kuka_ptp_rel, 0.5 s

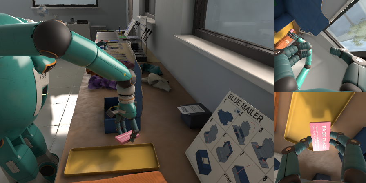R joints 96 59 -112 90 101 -55 -75, 491 -269 81, 0 -1 -100, -50 86 -1, 44, tips 0 -30 145, 12 32 147, -12 32 147. L joints 12 84 -25 138 -54 -9 -16, 412 167 306, 68 -73 -7, 50 39 77, 46, tips 0 32 130, 12 -31 131, -12 -31 131. Torso joints 482. Base. Camera 427 -1025 576, 13 92 -38, 99 -14 0

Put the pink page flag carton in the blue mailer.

R: PTP_REL {A1 3.97, A2 -10.87, A3 3.89, A4 2.42, A5 -1.02, A6 -3.65, A7 -20.95}
R: GRIP(30.1)
L: PTP_REL {A1 0.17, A2 0.19, A3 -0.09, A4 0.14, A5 0.13, A6 -0.19, A7 -0.04}
L: GRIP(45.8)
